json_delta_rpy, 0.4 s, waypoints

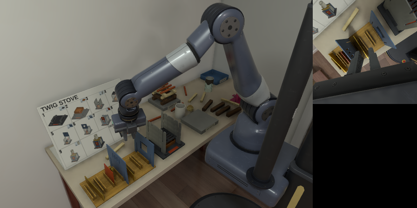R 346 398 190, 24 -11 -97, -34 -94 2, 20. Base. Camera -210 749 748, 63 -56 -54, -66 -75 -1

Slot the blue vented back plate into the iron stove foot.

{"arm": {"position": {"x": -5.4, "y": 51.7, "z": -3.8}, "rotation": {"roll": -1.3, "pitch": -3.1, "yaw": 16.9}}}
